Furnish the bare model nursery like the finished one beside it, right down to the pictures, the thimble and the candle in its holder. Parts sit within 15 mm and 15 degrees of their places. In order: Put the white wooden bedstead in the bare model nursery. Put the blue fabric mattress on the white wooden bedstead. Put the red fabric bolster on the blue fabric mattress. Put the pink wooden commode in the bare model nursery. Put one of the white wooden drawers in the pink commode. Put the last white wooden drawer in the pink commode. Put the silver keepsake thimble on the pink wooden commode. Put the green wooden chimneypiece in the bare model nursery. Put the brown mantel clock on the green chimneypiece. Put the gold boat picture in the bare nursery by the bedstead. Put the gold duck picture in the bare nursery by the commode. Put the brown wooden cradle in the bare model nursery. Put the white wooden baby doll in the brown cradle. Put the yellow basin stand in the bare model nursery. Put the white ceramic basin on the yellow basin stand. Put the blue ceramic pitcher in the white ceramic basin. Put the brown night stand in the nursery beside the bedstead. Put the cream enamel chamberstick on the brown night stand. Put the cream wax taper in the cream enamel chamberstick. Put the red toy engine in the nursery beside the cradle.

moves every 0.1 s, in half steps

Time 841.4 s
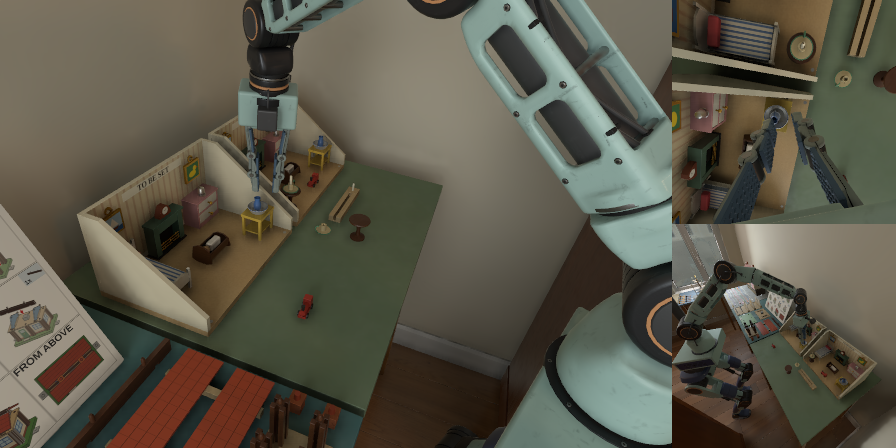C536 R480605427496600507600504504025e529504354

R598480514487552506500e543466505
R608492515486558507500e544472512
R611506516483562506500
R606514515482562504539
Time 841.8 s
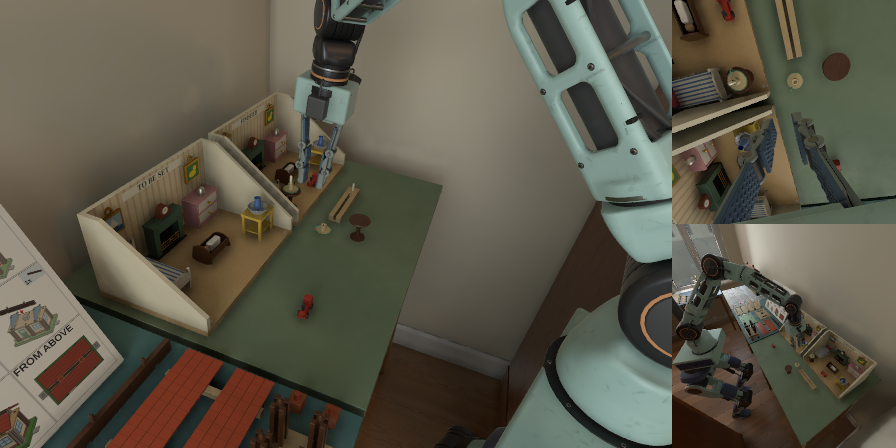C536 R503603430491600499592508462025e538497357

R604522515481560503500
R598530514483554502500
R580538512487542500500
R557540507491530500500
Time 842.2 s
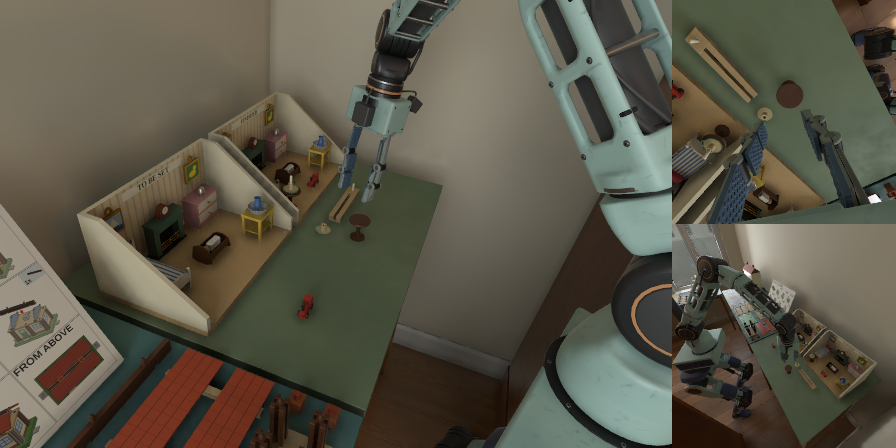C536 R522608433487599492571503430050e544498364

R530534503495516498500
R513526500497508499500e491512509
hold
hold
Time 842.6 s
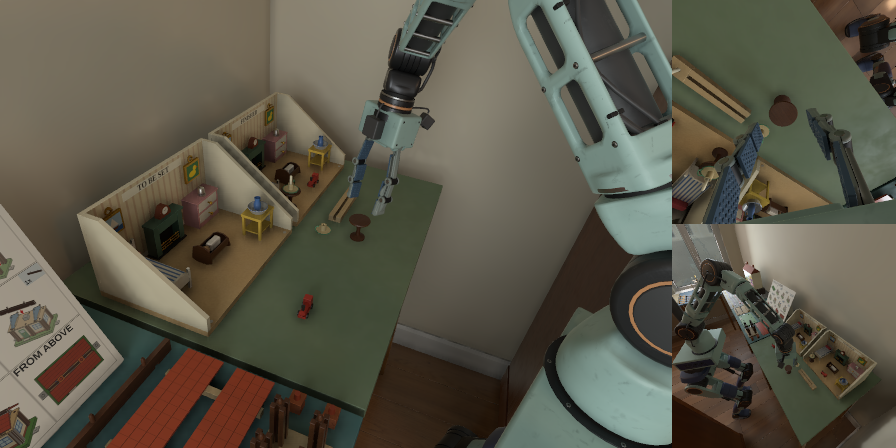C536 R528615433486598489563500422064e544500367

R500500500
hold
hold
hold
R500506500
